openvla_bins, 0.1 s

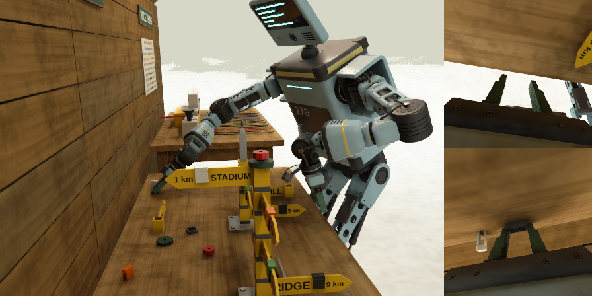R -296 184 1822, -69 72 10, 8 22 -97, 35. L 321 186 1311, 30 93 22, 2 -24 97, 44. Base. Camera 610, -4 -97 -23

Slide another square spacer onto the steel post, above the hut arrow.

132 115 123 128 124 127 67 128 128 128 128 128 128 102 128 128 128
